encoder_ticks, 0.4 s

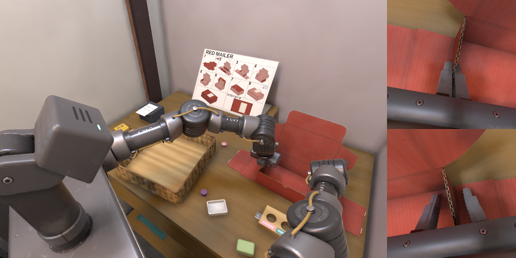R joints 89 -1 -120 29 -41 12 -62, 819 -114 25, 53 16 -83, 29 -96 0, 40. L joints 94 -2 -109 49 -69 -8 -21, 725 90 43, 42 12 -90, 28 -96 0, 2. Torso joints 666. Base. Camera 132 -267 751, 42 66 -62, 82 -57 -5
3064,2036,682,2381,1579,2186,1347,40,3121,2023,809,2609,1263,1956,1811,2,666,0,0,2048

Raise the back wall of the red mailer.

3040,2029,675,2353,1608,2187,1340,0,3103,2007,799,2553,1270,1995,1775,0,664,0,0,2048
